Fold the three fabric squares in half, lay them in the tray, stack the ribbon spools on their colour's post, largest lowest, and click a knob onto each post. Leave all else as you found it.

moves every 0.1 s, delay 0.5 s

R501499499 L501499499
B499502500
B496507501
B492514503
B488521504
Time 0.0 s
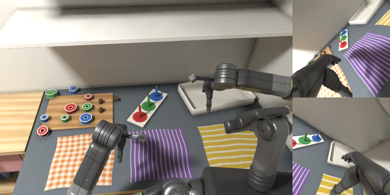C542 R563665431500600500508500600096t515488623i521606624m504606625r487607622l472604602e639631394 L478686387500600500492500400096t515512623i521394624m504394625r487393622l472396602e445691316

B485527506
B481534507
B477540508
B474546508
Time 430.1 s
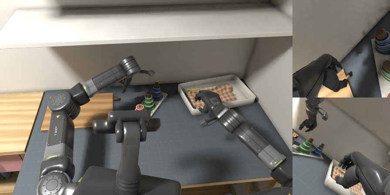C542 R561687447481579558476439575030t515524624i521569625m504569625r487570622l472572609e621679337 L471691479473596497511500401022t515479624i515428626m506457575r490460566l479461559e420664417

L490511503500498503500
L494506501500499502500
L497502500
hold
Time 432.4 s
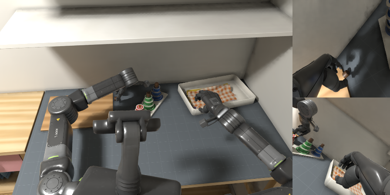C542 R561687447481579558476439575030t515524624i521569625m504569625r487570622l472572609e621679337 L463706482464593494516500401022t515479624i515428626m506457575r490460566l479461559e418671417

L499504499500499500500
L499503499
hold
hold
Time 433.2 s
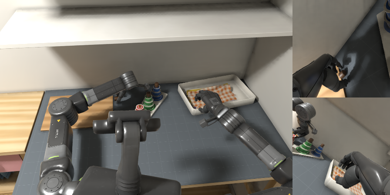C542 R561687447481579558476439575030t515524624i521569625m504569625r487570622l472572609e621679337 L463710482464593494517500401022t515479624i515428626m506457575r490460566l479461559e418673417

Lt500494500i500506500
Li500506500
Lt501495500i501507500
Lt500494500i501508500
Lt500499499i501507499
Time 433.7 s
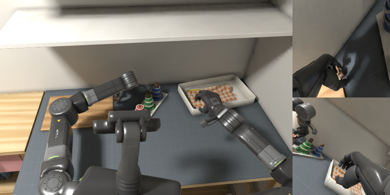C542 R561687446481579558476439575030t515524624i521569625m504569625r487570622l472572609e621679337 L463710482464593494517500401016t515476625i515432626m506457575r490460566l479461559e418673417

Lt501492497i502511496m500500499r500500499
Lt502482494i504520492m500500497r500500497l500500498
Lt503472490i505526488
Lm500500497r500500497l501500497
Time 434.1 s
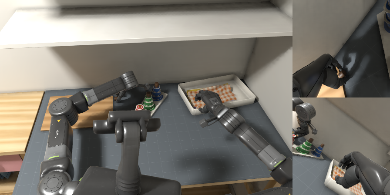C542 R561687447481579558476439575030t515524624i521569625m504569625r487570622l472572609e621679337 L463710482464593494517500401009t515471625i515436627m506457575r490460566l479461559e418673417

Lm500500497r500500497
L499499499m500500497r500500497l501500498
Lt503475490m500500497r500500497l500500498
hold
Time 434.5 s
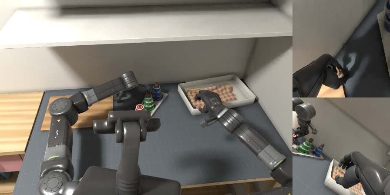C542 R561687447481579558476439575030t515524624i521569625m504569625r487570622l472572609e621679337 L463710482464593494517500401007t515470624i516439626m506457573r490460564l479460558e418673417

Lm500500497r500499497l500500498
hold
Lt503475491m500500497r500499498l500499498
L499498499
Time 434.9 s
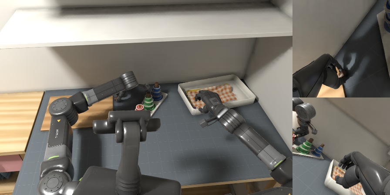C542 R561687447481579558476439575030t515524624i521569625m504569625r487570622l472572609e621679337 L463710482464593494517500401006t515469624i515439626m507456569r490460561l479460555e418673417

L499494499m500499498r500499499
L499488499
L499480499m500499498r499499499l500499499
L499476498e503486500
L499473498
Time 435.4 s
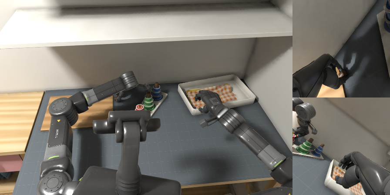C542 R561687447481579558476439575030t515524624i521569625m504569625r487570622l472572609e621679337 L463710482464593494517500401006t515469624i515439626m507456565r490459558l479460552e418673417

L499473497r500499499
L499473497
L499475496
L499480497
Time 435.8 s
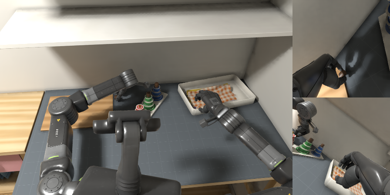C542 R561687447481579558476439575030t515524624i521569625m504569625r487570622l472572609e621679337 L463706482464593494517500401007t515469624i515439625m507455563r490458557l478459551e418670417

L500487497
L500493498
hold
hold
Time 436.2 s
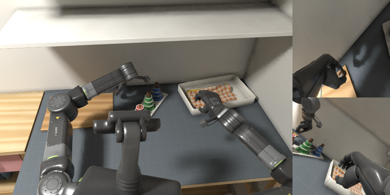C542 R561687447481579558476439575030t515524624i521569625m504569625r487570622l472572609e621679337 L463696481464593494517500401007t515469624i515439625m507455562r490458556l478458551e419664417

hold
Le500496499
Le499488497
Le498479495
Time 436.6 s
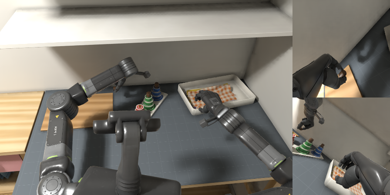C542 R561687447481579558476439575030t515524624i521569625m504569625r487570622l472572609e621679337 L463692480464593494517500401007t515469624i515439625m507455562r490457556l478458551e419663417

Le499475494
Le500474493
Le503474493
Le504474492
Le505475492
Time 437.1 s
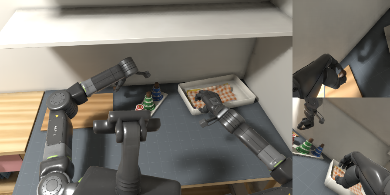C542 R561687447481579558476439575030t515524624i521569625m504569625r487570622l472572609e621679337 L463692480464593494517500401007t515469624i515439625m507455562r490457556l478458551e419659416

Le507478492
hold
hold
L499500499500500499500
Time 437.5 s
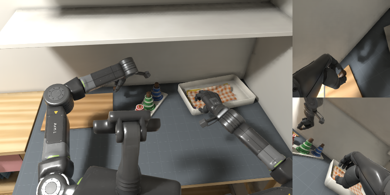C542 R561687447481579558476439575030t515524624i521569625m504569625r487570622l472572609e621679337 L463692480464593494517500401007t515469624i515439625m507455562r490457556l478458551e419649413

hold
hold
hold
L498497498501500497500
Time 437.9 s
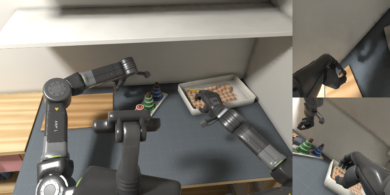C542 R561687446481579558476439575030t515524624i521569625m504569625r487570622l472572609e621679337 L463691480464593494517500401007t515469624i515439625m507455562r490457556l478458551e420643411

L498495497501501494500
L498491495502501489500e482496494
L498489493502501486500
L498489491503501484500
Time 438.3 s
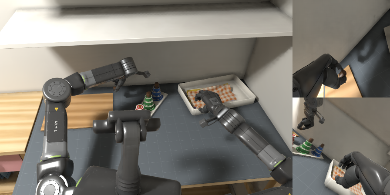C542 R561687447481579558476439575030t515524624i521569625m504569625r487570622l472572609e621679337 L463692480465593494517500401007t515469624i515439625m507455562r490457556l478458551e420643411

L499489491503501483500
L499490491503501483500
L499490491502501483500
L500492490502501484500
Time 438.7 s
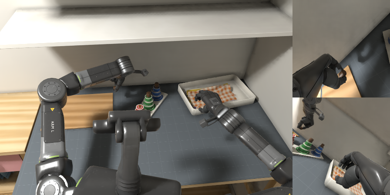C542 R561688447481579558476439575030t515524624i521569625m504569625r487570622l472572609e621679337 L463690479476597496516500401007t515469624i515439625m507455562r490457556l478458551e414642409

L500492490502501484500
L501493489502501484500
L501493489502501483500
L501496489502500483500
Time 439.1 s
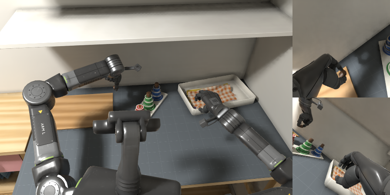C542 R561687447481579558476439575030t515524624i521569625m504569625r487570622l472572609e621679337 L464686476498600500515500401007t515469624i515439625m507455562r490457556l478458551e403643406

L501496489502500483500e478510490
L502498489502500484500
L503497488503500484500
L504500488502500484500
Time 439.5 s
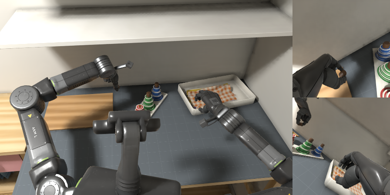C542 R561687447481579558476439575030t515524624i521569625m504569625r487570622l472572609e621679337 L466684472518598503513500401007t515469624i515439625m507455562r490457556l478458551e393647403

L505500488502500483500
L506501488502501483500
L508500487502500483500
L509501486502500484500
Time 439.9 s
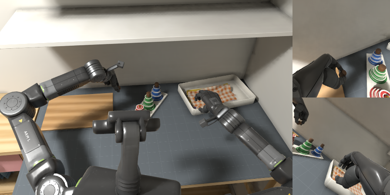C542 R561687447481579558476439575030t515524624i521569625m504569625r487570622l472572609e621679337 L467683468539592505513500401007t515469624i515439625m507455562r490457556l478458551e385651399

L511500486502500484500
L513501486502500484500
L514501486502500483500e492512495
L516501485503500483500e494510496
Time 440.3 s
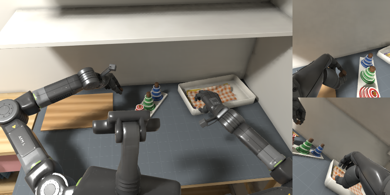C542 R561687447481579558476439575030t515524624i521569625m504569625r487570622l472572609e621679337 L470683464558581508513500401007t515469624i515439625m507455562r490457556l478458551e378657395

L517501485502500483500
L519501484502500483500
L520502484502500484500
L522507485502500485500
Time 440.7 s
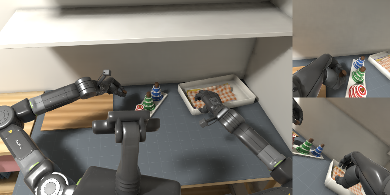C542 R561687447481579558476439575030t515524624i521569625m504569625r487570622l472572609e621679337 L476683459574567510513500401007t515469624i515439625m507455562r490457556l478458551e374662393

L523511486502500487500
L519512489501500490500
L514508492501500493500
L507503496
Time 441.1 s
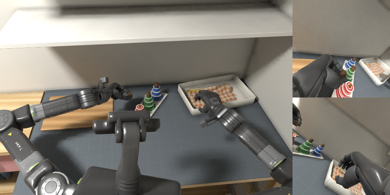C542 R561687447481579558476439575030t515524624i521569625m504569625r487570622l472572609e621679337 L483683454586550512514499401007t515469624i515439625m507455562r490457556l478458551e373667393

hold
hold
hold
hold
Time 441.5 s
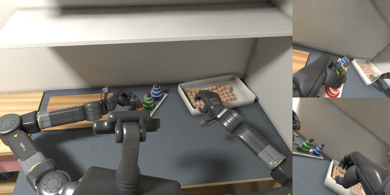C542 R561688447481579558476439575030t515524624i521569625m504569625r487570622l472572609e621679337 L491686450592537512513499401007t515469624i515439625m507455562r490457556l478458551e375674396

L500500500
hold
L501501499
L501501499
L501502499
L500501500
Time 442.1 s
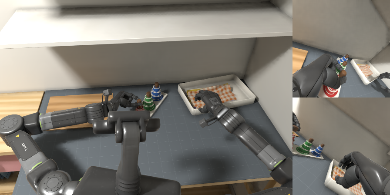C542 R561687447481579558476439575030t515524624i521569625m504569625r487570622l472572609e621679337 L492687450592536512513499401007t515469624i515439625m507455562r490457556l478458551e376675396

L500502500
L500502499
L500502499
L499502499
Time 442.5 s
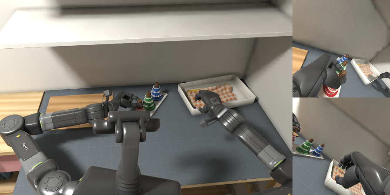C542 R561687447481579558476439575030t515524624i521569625m504569625r487570622l472572609e621679337 L492688450592536512513499401007t515469624i515439625m507455562r490457556l478458551e376676396

L499502499
L499502499
L500502499
L500502499
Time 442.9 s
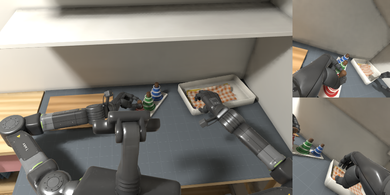C542 R561687447481579558476439575030t515524624i521569625m504569625r487570622l472572609e621679337 L492689450592536512513499401007t515469624i515439625m507455562r490457556l478458551e376677397

L500502499
L499502499
L499502499
L499502500
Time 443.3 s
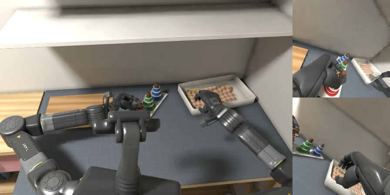C542 R561687447481579558476439575030t515524624i521569625m504569625r487570622l472572609e621679337 L492690450592536512513499401007t516469624i515440625m507455562r490457556l478458551e376677396

L500502500
hold
L499499499
hold
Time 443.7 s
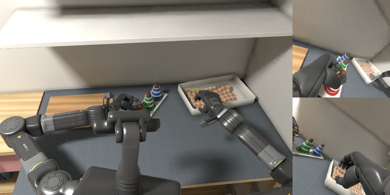C542 R561687447481579558476439575030t515524624i521569625m504569625r487570622l472572609e621679337 L492691450592536512513499401007t516469624i516440625m507455562r490457556l478458551e376678396

hold
hold
hold
hold
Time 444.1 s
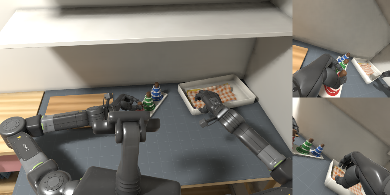C542 R561687447481579558476439575030t515524624i521569625m504569625r487570622l472572609e621679337 L492691450593536512513499401007t516469624i516440625m507455562r490457556l478458551e376678396

L500500500
L500502500
L500504499
L500505499
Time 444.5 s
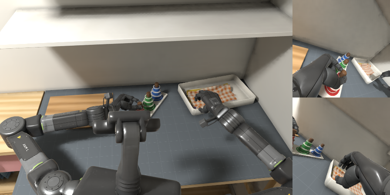C542 R561687447481579558476439575030t515524624i521569625m504569625r487570622l472572609e621679337 L492691450592536512513499401007t516469624i516440625m507455562r490457556l478458551e376678396

L500506499
L500506499500501501500
hold
L500505499
L500506499499500500500t498474490i504524490r500499500
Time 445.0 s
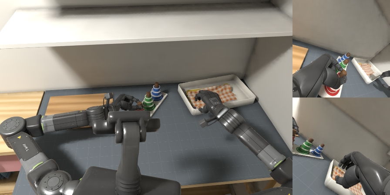C542 R561687446481579558476439575030t515524624i521569625m504569625r487570622l472572609e621679337 L492692450593536512513500401007t517469624i516440625m507455562r490457556l478458551e376679396

hold
L500506499t497475490
hold
L500506500
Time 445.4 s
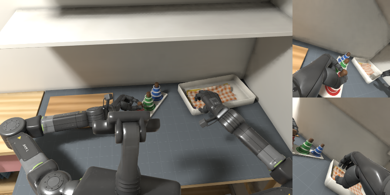C542 R561687447481579558476439575030t515524624i521569625m504569625r487570622l472572609e621680338 L492692450592536512513500401006t519469624i516440625m507455562r490457556l478458551e376679396

hold
hold
hold
L500505499t496475491
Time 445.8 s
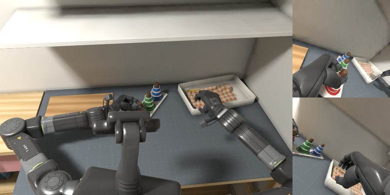C542 R561687446481579558476439575030t515524624i521569625m504569625r487570622l472572609e621680338 L492693450593536512513500401006t519469624i517440625m507455562r490457556l478458551e376680396

L500506499
L500507499
hold
L500507499
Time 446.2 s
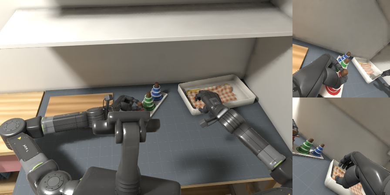C542 R561687446481579558476439575030t515524624i521569625m504569625r487570622l472572609e621680338 L492693450593536512513500401006t519469624i517440625m507455562r490457556l478458551e376680396

L500508499t496474490
hold
hold
L500507499
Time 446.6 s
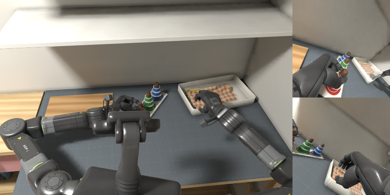C542 R561687446481579558476439575030t515524624i521569625m504569625r487570622l472572609e621679338 L492693450593536512513500401006t519469624i517440625m507455562r490457556l478458551e376680396

hold
hold
hold
L500508499
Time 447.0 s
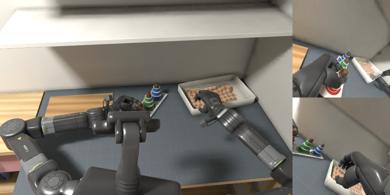C542 R561687446481579558476439575030t515524624i521569625m504569625r487570622l472572609e621680338 L492693450593535512513501401006t518469624i518440625m507455562r490457556l478458551e376680396

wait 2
L500500500499500501500t497481493i501519493
L500501499t499493498i500507498
L500500499t500501500i501500500
L500499499t501501500i501499500
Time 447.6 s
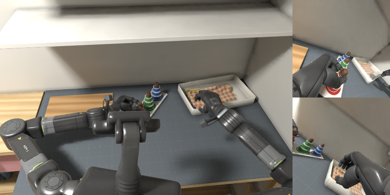C542 R561687446481579558476439575030t515524624i521569625m504569625r487570622l472572609e621680338 L492693450593535512513501401006t518469624i518440625m507455562r490457556l478458551e376681396

L500498499t500501500i500498500
Lt500502500i500498500
Lt499505500i500494500m500501502r500501501l500501501
L499497499t498505500i499494500m500501506r500500503
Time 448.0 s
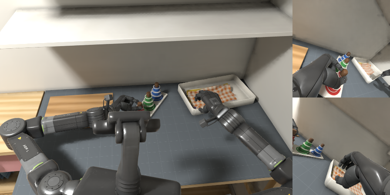C542 R561688447481579558476439575030t515524624i521569625m504569625r487570622l472572609e621680338 L492693450593536512513500401008t518470624i517439626m507455562r490457556l478458551e376680396

L499495499t498503500i498495500r500501504l501502505
L500493499m500500506r500503505l501501504
L500490499t499500500m500500506r500502506l501502503
L500488499l500500504
